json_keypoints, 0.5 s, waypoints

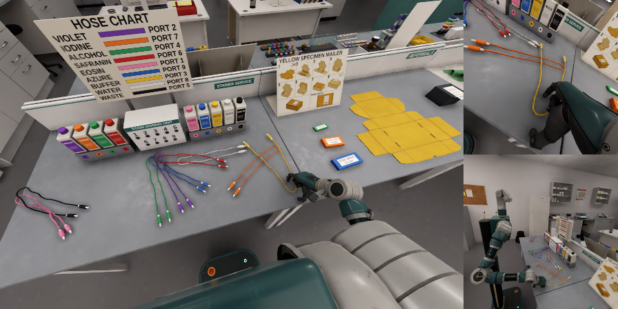R 313 -349 830, -3 20 -98, 100 8 -1, 49, tips 14 5 119, 14 95 120, 7 44 73, -10 40 64, -22 39 59. Base. Head -15 56. Camera 118 -21 1512, 54 -14 -83, -26 -97 0
{"arm": {"points": [316.3, -373.4, 947.1, 278.7, -352.2, 829.9, 347.5, -346.6, 829.2], "thumb": [13.9, 5.3, 118.7], "index": [14.1, 94.8, 119.7], "middle": [6.6, 43.9, 73.5], "ring": [-10.1, 40.2, 64.1], "little": [-21.6, 39.2, 59.2]}, "base": [0.0, 0.0, 0.000], "head": [-0.262, 0.978]}

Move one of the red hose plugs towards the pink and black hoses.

{"arm": {"points": [314.0, -373.3, 960.7, 277.1, -351.8, 843.6, 343.6, -346.4, 842.7], "thumb": [14.8, 6.4, 119.4], "index": [15.0, 88.5, 119.8], "middle": [6.6, 44.0, 74.1], "ring": [-10.1, 40.2, 66.1], "little": [-21.3, 39.3, 59.6]}}
